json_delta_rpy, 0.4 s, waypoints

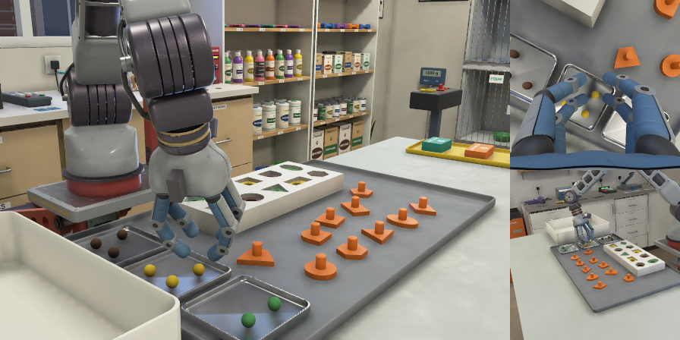R 817 -175 54, -17 30 -94, 87 48 0, 23, tips 18 -19 147, 18 20 147, -18 19 146, -18 -19 147. Base. Camera 1270 -583 318, -64 72 -27, 74 67 1

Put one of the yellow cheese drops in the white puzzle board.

{"arm": {"position": {"x": -0.8, "y": 0.0, "z": -23.5}, "rotation": {"roll": -0.1, "pitch": -0.1, "yaw": 0.0}, "thumb": {"thumb_x": 0.0, "thumb_y": -0.5, "thumb_z": 0.2}, "index": {"index_x": 0.0, "index_y": 0.3, "index_z": 0.3}, "middle": {"middle_x": 0.0, "middle_y": 0.3, "middle_z": 0.3}, "ring": {"ring_x": 0.0, "ring_y": -0.3, "ring_z": 0.1}}, "base": {"forward": 0.0, "left": 0.1, "turn_left": 0.0}}
